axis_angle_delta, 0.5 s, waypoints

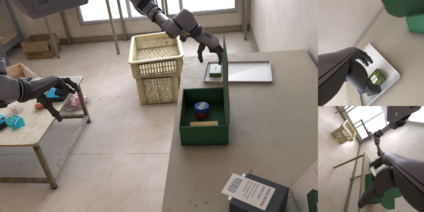R 399 -183 1014, 24 50 -83, -55 78 31, 96, tips 15 -13 123, 26 104 125, 5 106 125, -11 40 66, -27 37 60. L 361 499 890, -7 11 -99, -85 -52 0, 70, tips 15 -4 124, 24 -89 125, 5 -89 125, -11 -40 66, -27 -38 59. Base. Camera 1285 -403 1512, -71 45 -54, 60 79 -13

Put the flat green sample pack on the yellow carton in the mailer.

right position: 0.0 0.0 0.0; thumb: 0.0 0.1 0.1; index: 0.0 0.1 0.0; middle: 0.0 -0.1 0.0; ring: 0.0 0.0 0.0; little: 0.0 0.0 0.0
left position: -1.5 4.8 -1.6; rotation: 0.00 0.01 1.00 10.2; gripper: 7.0; thumb: 0.0 0.0 0.0; index: -0.1 0.0 0.0; middle: 0.0 0.0 0.0; ring: 0.0 0.0 -0.1; little: 0.0 0.0 0.0
base: 0.0 0.0 0.0
